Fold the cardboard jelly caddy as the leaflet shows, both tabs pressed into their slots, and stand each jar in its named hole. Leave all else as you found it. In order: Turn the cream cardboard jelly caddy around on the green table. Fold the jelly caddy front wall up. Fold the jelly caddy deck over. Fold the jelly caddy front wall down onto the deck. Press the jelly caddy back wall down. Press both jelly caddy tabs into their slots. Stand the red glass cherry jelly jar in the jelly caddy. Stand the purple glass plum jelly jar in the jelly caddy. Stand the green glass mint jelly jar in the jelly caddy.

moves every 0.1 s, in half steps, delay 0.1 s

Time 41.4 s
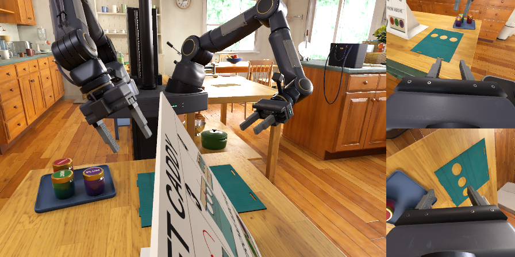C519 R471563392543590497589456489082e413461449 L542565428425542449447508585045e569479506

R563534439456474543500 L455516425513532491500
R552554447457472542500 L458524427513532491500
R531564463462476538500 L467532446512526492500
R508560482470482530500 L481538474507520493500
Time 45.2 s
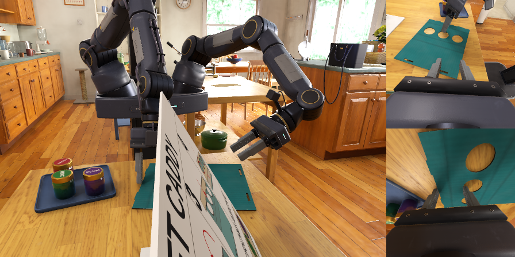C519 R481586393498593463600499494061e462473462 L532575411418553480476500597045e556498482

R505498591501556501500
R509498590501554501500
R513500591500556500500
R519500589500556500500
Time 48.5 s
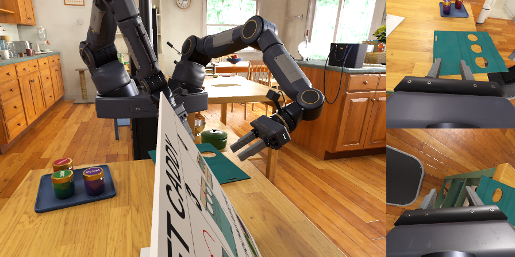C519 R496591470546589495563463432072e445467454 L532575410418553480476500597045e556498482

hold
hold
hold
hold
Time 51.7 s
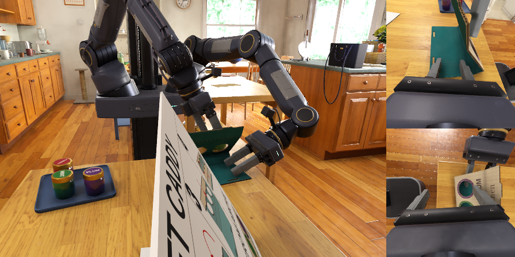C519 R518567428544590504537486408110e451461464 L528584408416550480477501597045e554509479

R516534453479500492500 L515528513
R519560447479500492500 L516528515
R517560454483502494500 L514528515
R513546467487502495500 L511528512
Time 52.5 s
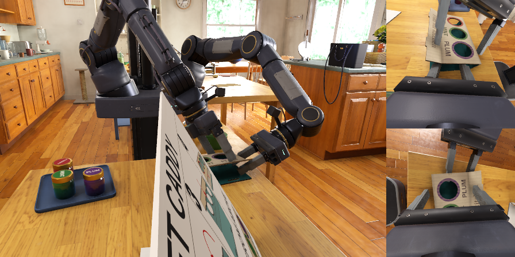C519 R524580414550586489536468412109e453472455 L532584410416550480477501597045e556510480

R508492479517500506500
R508496479518500508500
R508500482519500509500
R506506486521500508500
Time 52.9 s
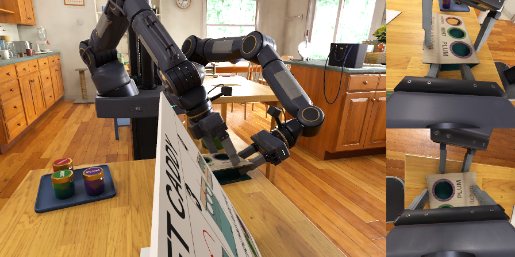C519 R525578410546589499537480409110e456476455 L532584410416550480477501597046e556510480

R502514493521502508500
R500520497522502509500
R501528499522502509500
R500534500521502508500
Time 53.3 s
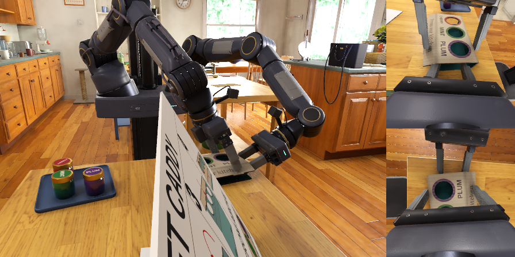C519 R526579409541591511538494408110e459483453 L532584409416550480477500597048e556511480

R500534497517502506500 L494528514503502492507
R500534497511502506476
hold
R500528497503504503500
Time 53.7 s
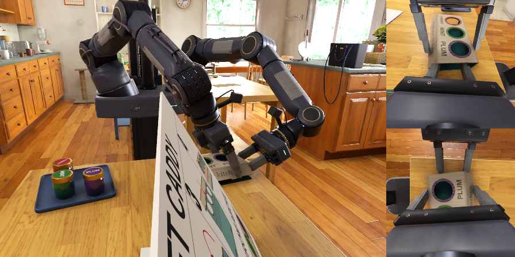C519 R526581409538590520539503408110e460490450 L532584409416550479476501597049e556511480

R500528497
hold
hold
hold
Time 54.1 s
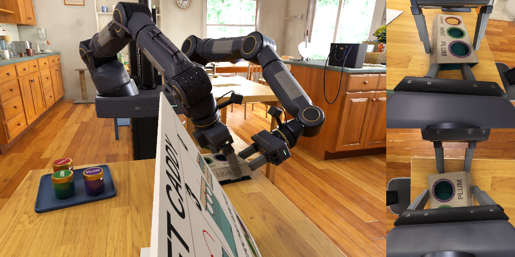C519 R526581409538590521539505408108e460492450 L532584409416550479476501597049e556511480

hold
hold
R502516496487504498510
R502508496479504495500
R500502494476504492500 L494528517
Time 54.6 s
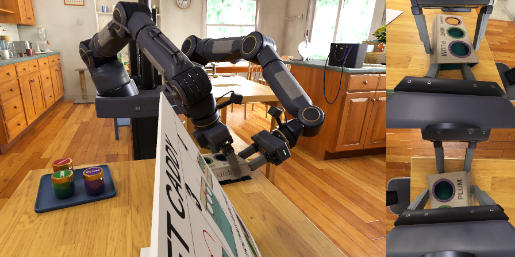C519 R526581409539590519539503408108e460490451 L532584409416550479476501597048e556510480

R500504494476504492500 L491528519
L491528519
R502510490493502498490 L491528519
R503512489496504498490
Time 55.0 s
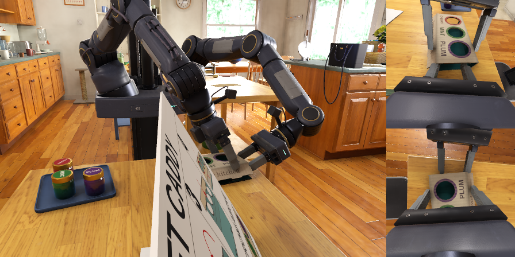C519 R525580410543590508538490408100e458482453 L532584410416550478475501597050e556509480

R502510493497502500490
R502504496497502500475
hold
hold
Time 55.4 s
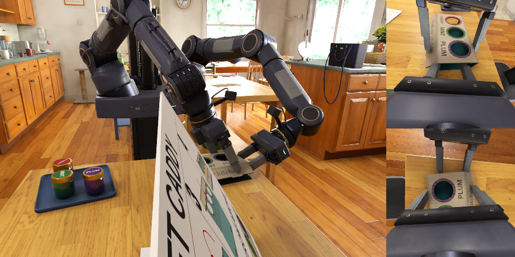C519 R526581409543590507538489408107e458482453 L532584410416551478476501597049e556509481

hold
hold
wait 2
R500500500492504497510
R497494508483504494500 L491528517503504494490
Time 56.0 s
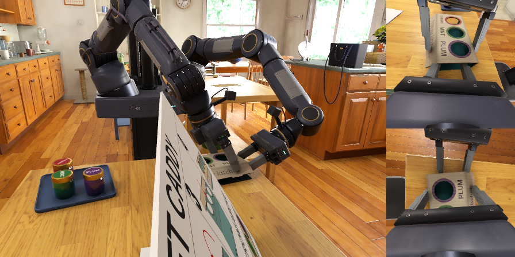C519 R526581409543590507538489408106e458482453 L532584410416551478475501597049e556509481

R495492513479502492500
R494490517482502495500 L492528515505504493492
R494490511487502495500
R498490504494500497500
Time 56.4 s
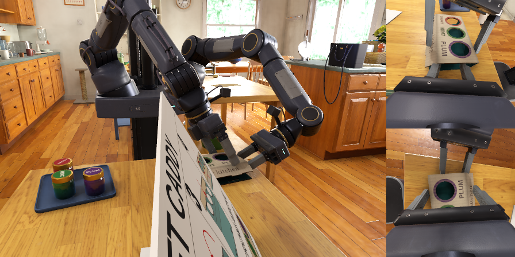C519 R525579411548588494536474410110e456475455 L532584410416550479476501597046e557508481

R502492493
R505494485501500501500
R506498480508500503500
R508498476510500505500
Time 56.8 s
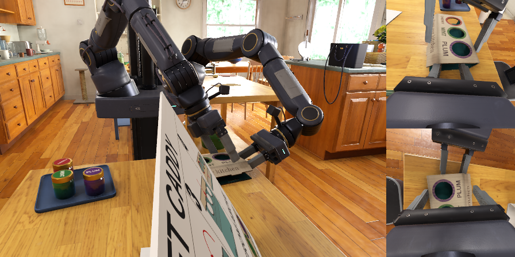C519 R525578411548587493536473411110e455474456 L532584410416551479476502597041e556508481

R507496478504502502500
hold
L491528517503504494505
hold
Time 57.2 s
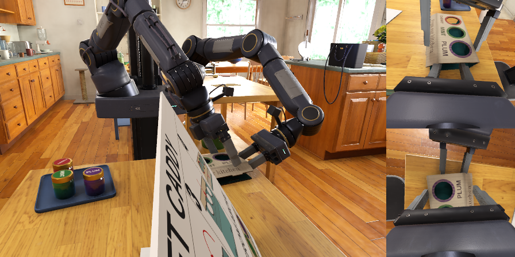C519 R525579410545589500539481410110e457477455 L532584410417551479476501597042e556509481

hold
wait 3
R500492497489504494500 L491528517504502499500
R495492513482504492500 L491528517501502504500
R490492525478504491500 L495528518499504514500
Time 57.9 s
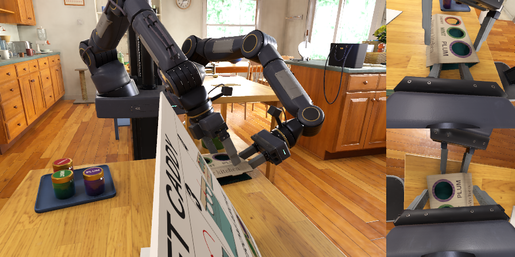C519 R525578410547588496538476410110e457476455 L532584410416549479476501597039e556509481

R487492531481502491500 L501528516498502521500
R489496521487502495500 L507526513496500525510
L508526512496500525500
R500502503500500500500 L504528507499500514500
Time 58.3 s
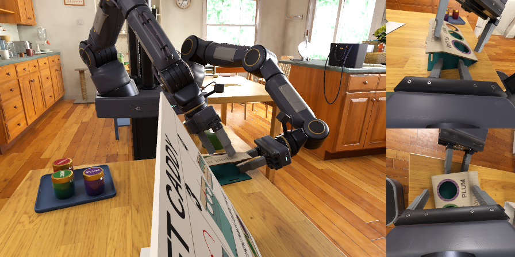C519 R523577415551585485535464413110e452470456 L533584412407530478477501597037e559521482

L500528506503500500495
L498528507
hold
hold
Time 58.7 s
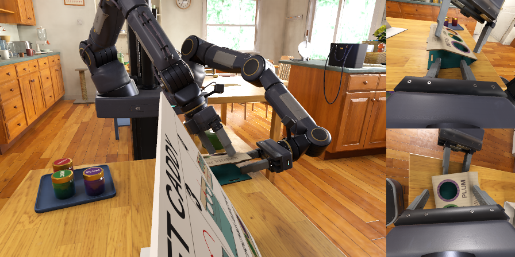C519 R523577415551585485535464413110e452470456 L533584412405523478477501597048e558529483

hold
hold
hold
L498512507
L497500506506500489500
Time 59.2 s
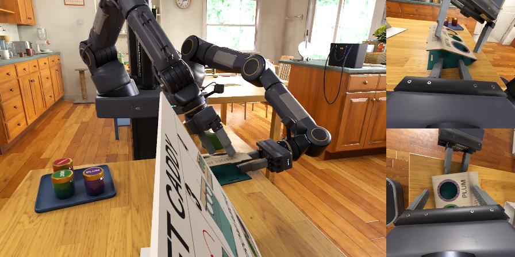C519 R523577415551585485535464413110e452470456 L533584412405523478477501597037e558529483

L490496498507496478500
L485496492509494465500
L487502495510496461500
R497498500 L493508498510498464500
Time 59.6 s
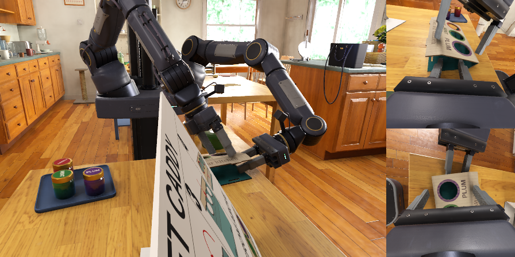C519 R524577415551585486535464413110e452470456 L532584411411540477475500597037e559516482

R496500496503496500500 L497518500507500478500
R495502488504494502500 L497528503503500489500
R501506483506496503500 L498528504
R508506476508498503500
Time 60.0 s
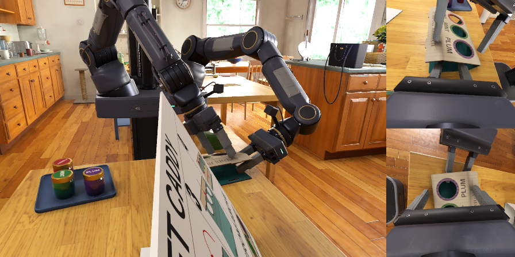C519 R523577413551585489538466414110e451470455 L531584410417552477474501597037e556507481

R511504474513500505500
R510500475517500506500
R509502478519500509500 L498528507
R506508480522502509500
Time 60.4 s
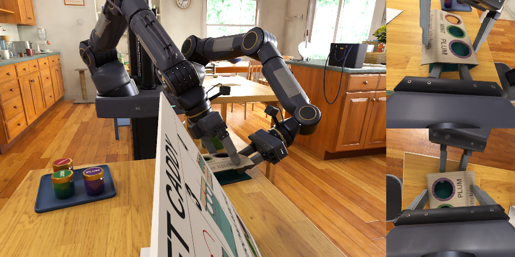C519 R525578409547588499540477411110e455476454 L531584410417551477474501597037e556507481

R505514487522502509500
R502520493522502509500
R500524497519502509500
R499528499515502508500
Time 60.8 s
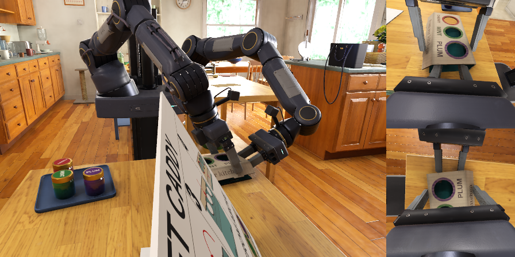C519 R526580407540591514541496409110e459486451 L531584410417551477474501597038e556508481

R497528500510502505500
R499526499506500503490
R499520499503502503490
R499516499501502501490
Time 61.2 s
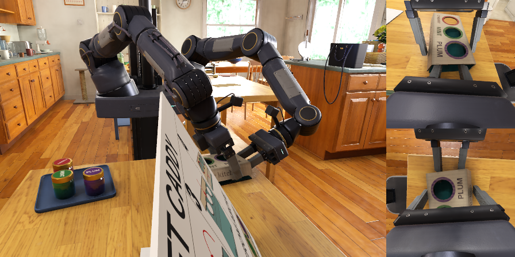C519 R526583407537590521541504409110e460494449 L531584410417550477474501597038e557508481

R499510496499502501490
R500510494497502500490
R500508494497502500490
R500508494497502500490
